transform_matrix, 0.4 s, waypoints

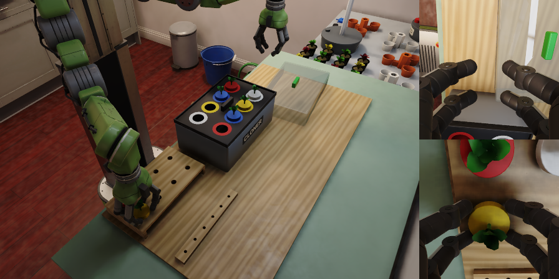R 508 -394 69, 0 0 -100, 0 100 0, 32, tips 19 -24 147, 18 24 147, -18 24 147, -18 -24 147. L 502 311 199, 0 0 -100, 100 8 0, 25, tips 19 20 146, 18 -20 146, -18 -21 146, -18 21 146. Base. Camera 934 -642 774, -43 56 -71, 82 58 -3
right matrix: -1.000 0.000 0.001 0.508 0.000 1.000 -0.002 -0.394 -0.001 -0.002 -1.000 0.069; gripper: 0.032; thumb: 0.019 -0.024 0.147; index: 0.018 0.024 0.147; middle: -0.018 0.024 0.147; ring: -0.018 -0.024 0.147
left matrix: -0.082 0.997 -0.004 0.502 0.997 0.082 0.000 0.311 0.001 -0.004 -1.000 0.199; gripper: 0.025; thumb: 0.019 0.020 0.146; index: 0.018 -0.020 0.146; middle: -0.018 -0.021 0.146; ring: -0.018 0.021 0.146
base: 0.000 0.000 0.000

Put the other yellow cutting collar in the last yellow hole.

right matrix: -1.000 -0.001 0.001 0.508 -0.001 1.000 -0.002 -0.393 -0.001 -0.002 -1.000 0.084; gripper: 0.012; thumb: 0.018 -0.021 0.146; index: 0.018 0.020 0.146; middle: -0.018 0.019 0.146; ring: -0.018 -0.020 0.146
left matrix: -0.082 0.997 -0.004 0.502 0.997 0.082 0.000 0.311 0.000 -0.004 -1.000 0.199; index: 0.018 -0.021 0.146
